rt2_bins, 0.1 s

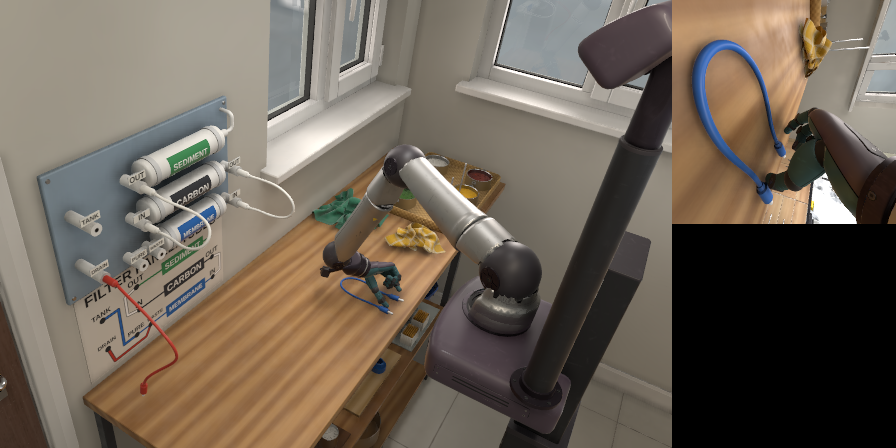R 379 -265 15, -71 -1 -71, 1 -100 0, 48, tips 15 4 124, 15 89 125, 6 44 74, -9 40 66, -21 39 60. Camera -39 939 1108, 38 -73 -57, -85 -51 9

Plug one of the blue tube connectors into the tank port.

0 126 128 128 128 128 128 146 128 128 128 128 127 127 128 128 128 128 128 128 128 128 128
